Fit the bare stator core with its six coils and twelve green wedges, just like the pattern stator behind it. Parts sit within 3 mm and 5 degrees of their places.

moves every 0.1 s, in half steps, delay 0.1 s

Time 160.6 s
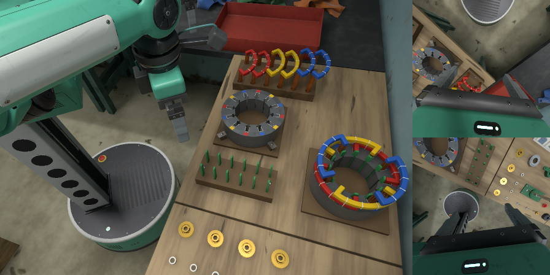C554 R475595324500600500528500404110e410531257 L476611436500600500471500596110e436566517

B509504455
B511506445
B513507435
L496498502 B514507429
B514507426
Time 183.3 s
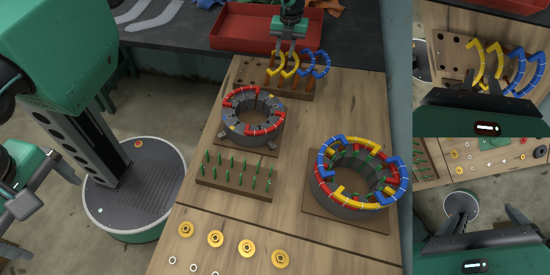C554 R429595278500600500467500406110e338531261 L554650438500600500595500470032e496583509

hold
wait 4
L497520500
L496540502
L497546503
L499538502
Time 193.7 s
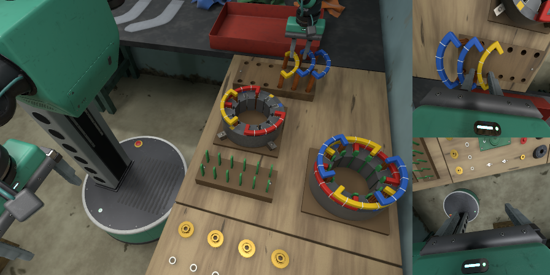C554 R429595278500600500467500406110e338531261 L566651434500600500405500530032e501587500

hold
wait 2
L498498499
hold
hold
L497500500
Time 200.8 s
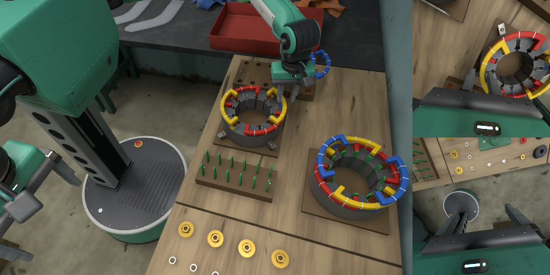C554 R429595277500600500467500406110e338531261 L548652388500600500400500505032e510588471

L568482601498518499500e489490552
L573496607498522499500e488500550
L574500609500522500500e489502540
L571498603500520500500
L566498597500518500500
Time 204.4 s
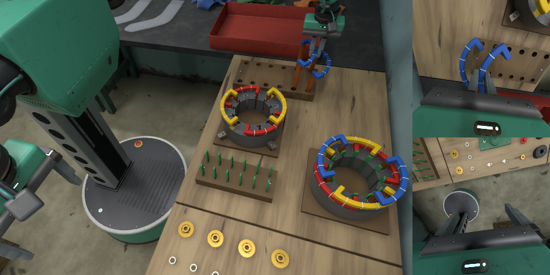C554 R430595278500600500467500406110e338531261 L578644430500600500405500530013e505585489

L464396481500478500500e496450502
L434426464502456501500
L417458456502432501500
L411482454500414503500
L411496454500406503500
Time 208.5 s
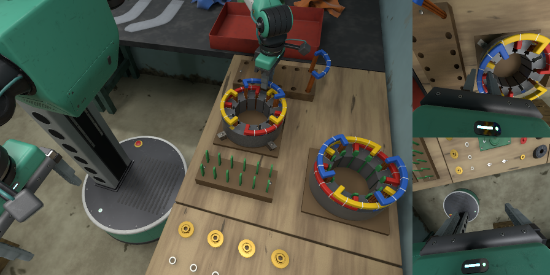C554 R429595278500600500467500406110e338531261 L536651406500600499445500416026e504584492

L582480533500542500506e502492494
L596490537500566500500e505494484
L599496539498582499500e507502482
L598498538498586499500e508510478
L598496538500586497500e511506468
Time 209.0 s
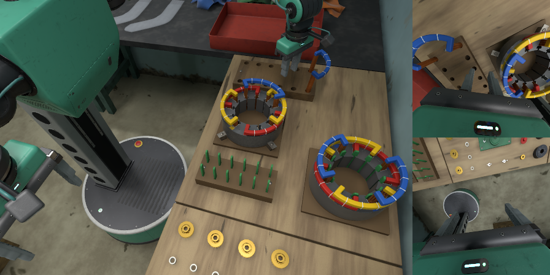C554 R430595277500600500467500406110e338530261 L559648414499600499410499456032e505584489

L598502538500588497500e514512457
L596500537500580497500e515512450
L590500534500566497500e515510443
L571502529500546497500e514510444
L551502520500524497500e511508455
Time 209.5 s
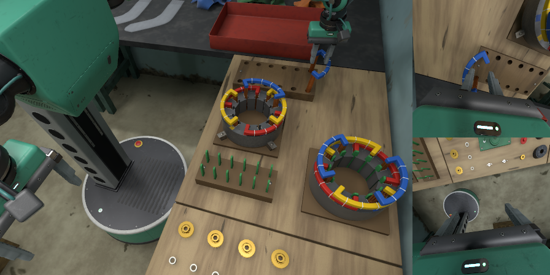C554 R430595278500600500467500406110e338531261 L584648424499600500403500524032e509586477

L528502513501508498500
hold
hold
hold
L500516503498500499500
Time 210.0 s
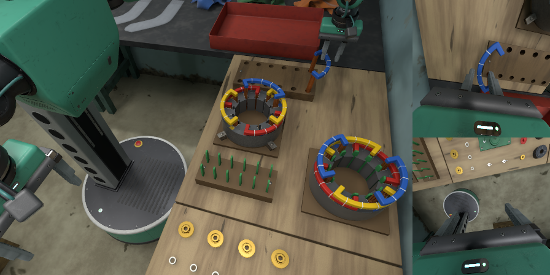C554 R429595278500600500467500406110e338531261 L589648426500600500405500530032e509587473

L500532503
L497538503
L499528502
L499518502
L497506500500500500468
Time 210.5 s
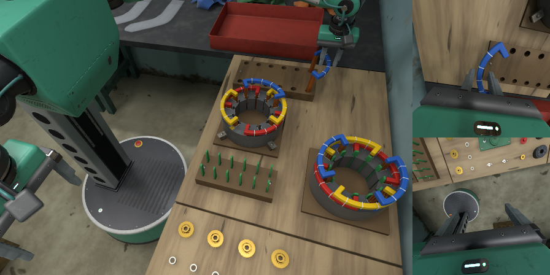C554 R430595278500600500467500406110e338531261 L590656426500600499405500530032e509590473

hold
hold
hold
L499496502
L499480502
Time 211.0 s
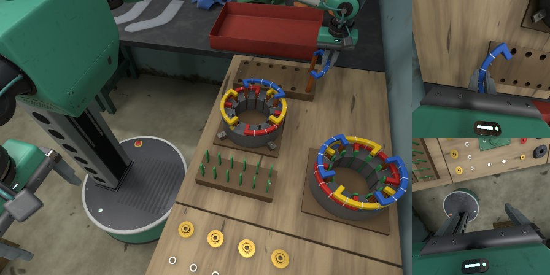C554 R429595278500600500467500406110e338531261 L590657426500600500405500530013e509591473

L497460503
L497438503
L497422503
L499398502
L494384498
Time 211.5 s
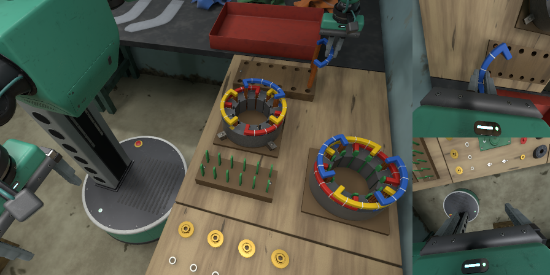C554 R429595278500600500467500406110e338531261 L590640427500600499405500530013e509583474

L477388487500502500500
L459402472500508500500
L432438453500526500500
L411472436500546500500
L400492430502564501500
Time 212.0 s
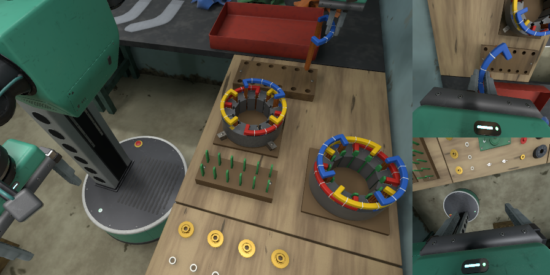C554 R429595278500600500467500406110e338531261 L577620417501600500412501547013e507573479

L398496428500574503500e497496507
L398498428499578502500e501492496
L398498426499580502500
L397498424500582500500
L398496426500582500500
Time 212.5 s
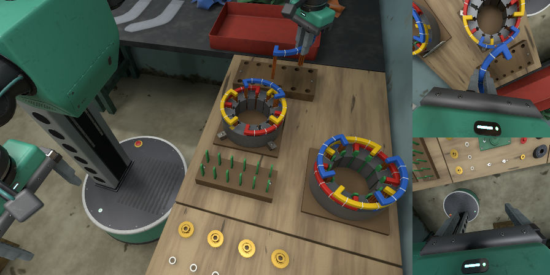C554 R429595278500600500467500406110e338531261 L550620397501600500465501594013e507572479

L400498427499580502500
L398498428500580503500
L397498427502580501500
L400498427500574500500
L401504428500558500500e507496441
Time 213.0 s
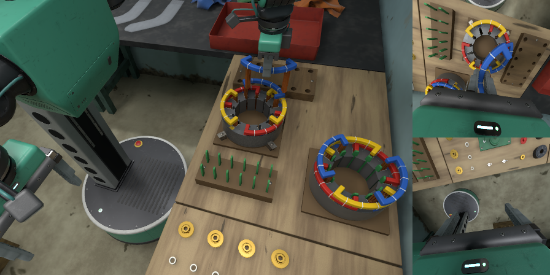C554 R429595277500600500467500406110e338531261 L524620377500600500536500593013e509573468

L408512433500542500500
L434540454500522500500
L462564477
L487562494
L497542500500500500500
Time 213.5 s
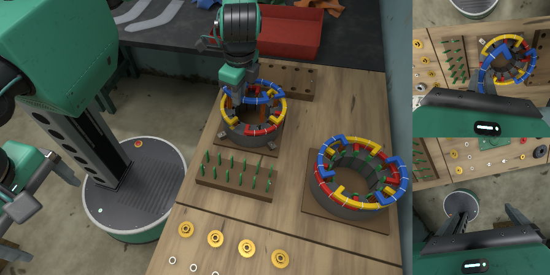C554 R429595277500600500467500406110e338531261 L509630365500600500554500584013e510576459

L497518503
L497502503
hold
hold
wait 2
L500496503
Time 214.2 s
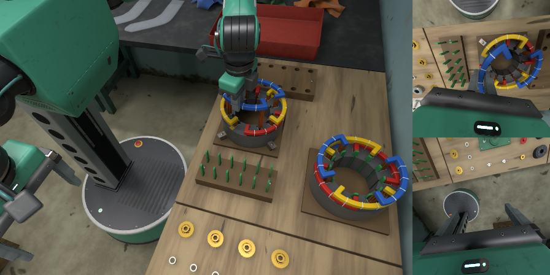C554 R429595277500600500467500406110e338531261 L509634365500600500554500584013e510579458

L501496506
hold
hold
hold
L498504499
L498510499
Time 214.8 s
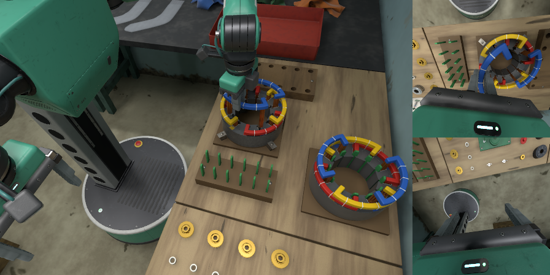C554 R429595277500600500467500406110e338531261 L510634366500600500554500584013e510579459

L500512500
L499512502
L499514502500498500500
L497516503
L499522504
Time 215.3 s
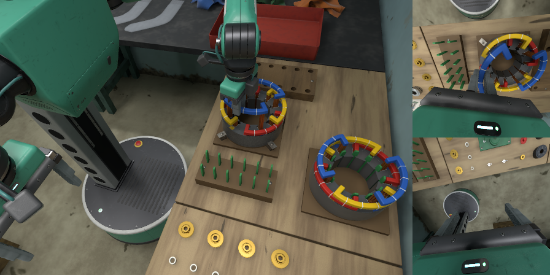C554 R429595277500600500467500406110e338531261 L510639365500600500553500585013e511581458

L500530503
L499540502
L499546502
L499544502
L499536502
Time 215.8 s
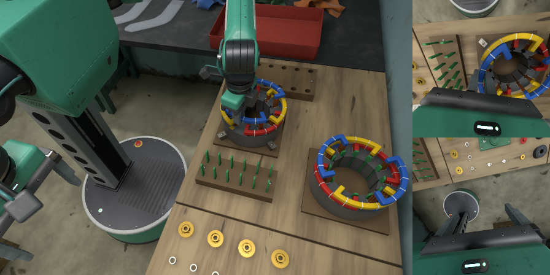C554 R429595277500600500467500406110e338531261 L510651365500600500553500585013e511588458

L499522502
L497512503
L497504503
hold
hold
L500500503500500500513
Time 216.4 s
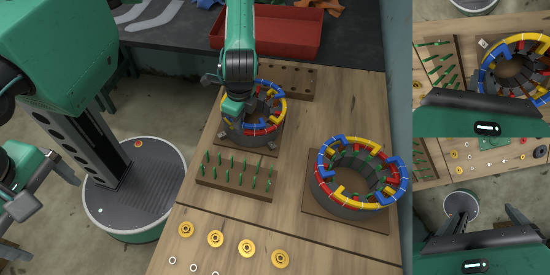C554 R429595277500600500467500406110e338531261 L510655365500600500553500585013e511590457

hold
hold
hold
L497490503
L497472503e501480498
L485462490500496500500
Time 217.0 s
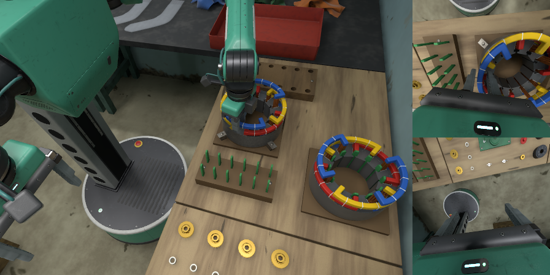C554 R429595277500600500467500406110e338531261 L510654365500600500553500585026e511588457

L459466472500490500500
L434476452500484500503
L420488440500476500500
L418504439500474500500
L427520447500476500500
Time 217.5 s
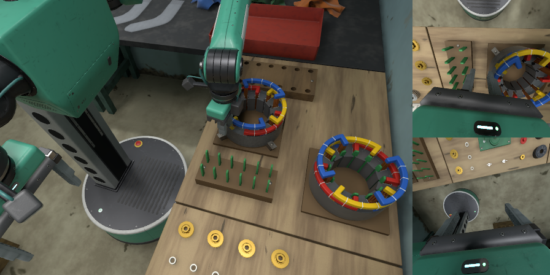C554 R429595277500600500467500406110e338531261 L498648356500600500543500590029e510585447

L448530463499482502500
L473530483497490500500
L490524497
hold
hold
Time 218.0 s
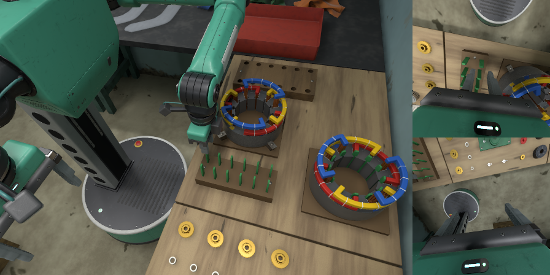C554 R429595278500600500467500406110e338531261 L486654347500600500530500595029e509589436

hold
hold
L491516505
L484534507
L485542506
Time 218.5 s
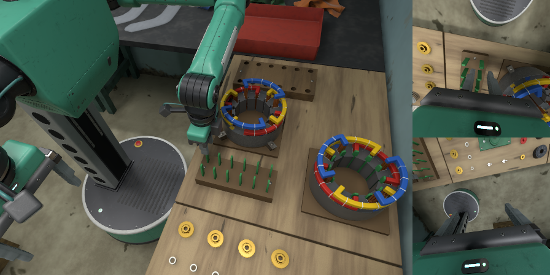C554 R429595277500600500467500406110e338531261 L485657347500600500530500595029e509592436

L492536504
L497522503
L500508503500500500479
hold
L499498502
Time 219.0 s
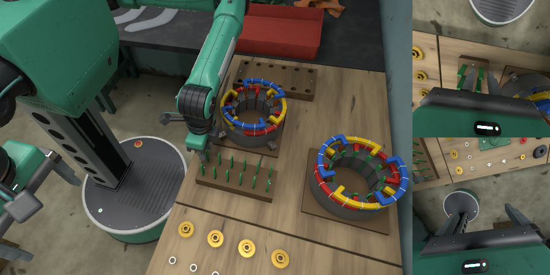C554 R429595277500600500467500406110e338531261 L484664348500600500531500595013e508595436

hold
L499494502
L499478502500500500495
L500458503
L499436504
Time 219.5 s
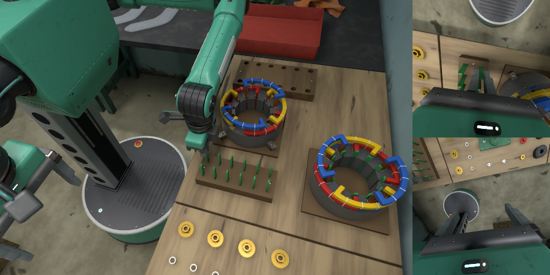C554 R429595277500600500467500406110e338531261 L484661347500600500531500595012e508594436

L499418504
L500394503500504500500
L507384508500512500500
L533396526500522500500
L564422549500528500500
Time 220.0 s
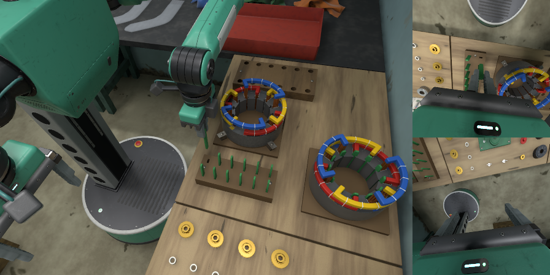C554 R429595277500600500467500406110e338531261 L487634349500600499539500592012e509579440

L588454566502530501500
L600480573500532500500e506494579
L605496574500532500500
L605500574501532498500
L605502574501530498500
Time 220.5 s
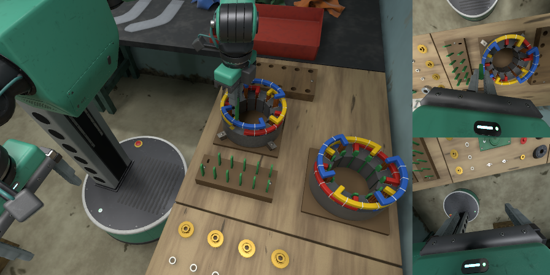C554 R429595278500600500467500406110e338531261 L513628368499600500564500577012e510577461

L600508568498526499500
L575538540498518499500
L548566513501510498500
L524568496
L512546492
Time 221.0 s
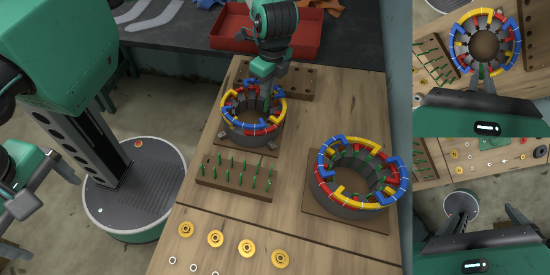C554 R429595278500600500467500406110e338531261 L531639377499600500574500567012e510584467

L501522496498500499500
hold
hold
hold
hold
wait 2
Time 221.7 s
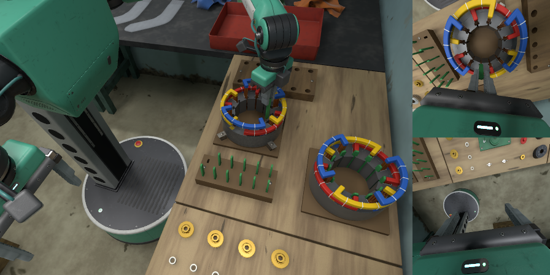C554 R429595277500600500467500406110e338531261 L531642376500600500574500567012e510586466

L499500502
hold
L499498502
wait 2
L500500500
L501504498
L503506497
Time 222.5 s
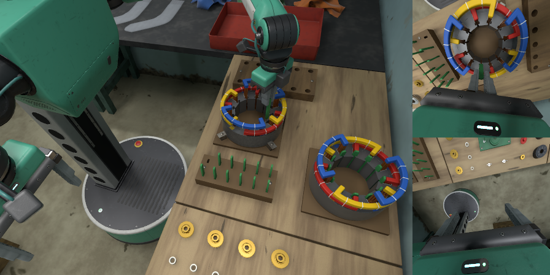C554 R429595278500600500467500406110e338531261 L532642375500600500574500567012e510586466

L504506495
L503508497
L500508500
L499506502
hold
